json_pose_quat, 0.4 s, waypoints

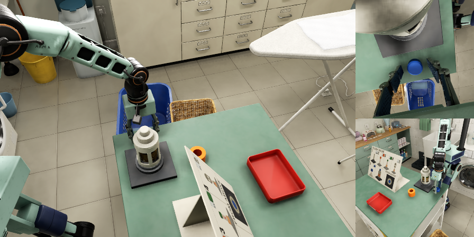R 437 333 875, 0 0 -100, -95 -32 0, 70. Camera 588 -320 1652, -3 69 -73, 100 2 -2
{"arm": {"position": [0.437, 0.333, 0.875], "rotation": [0.000, -0.811, 0.585, 0.003], "gripper": 0.070}}

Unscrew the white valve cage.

{"arm": {"position": [0.444, 0.305, 0.983], "rotation": [-0.001, -0.732, 0.681, 0.003], "gripper": 0.100}}
